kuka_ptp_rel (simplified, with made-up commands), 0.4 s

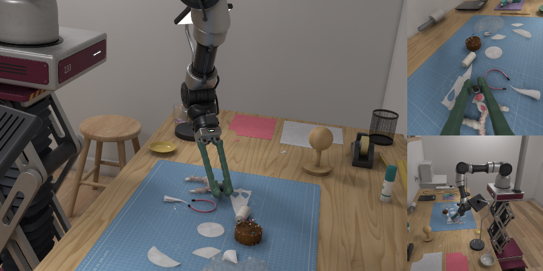R joints 0 84 26 105 -118 71 -6, 529 20 32, 41 -56 -72, -81 -59 -1, 13. Torso joints 360. Camera 703 -1132 640, -18 91 -37, 97 22 7

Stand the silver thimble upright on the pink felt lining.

PTP_REL {A1 0.64, A2 -0.10, A3 0.67, A4 0.29, A5 -0.20, A6 0.60, A7 -0.45}
GRIP(9.1)
SET_torso({t1 2.8})
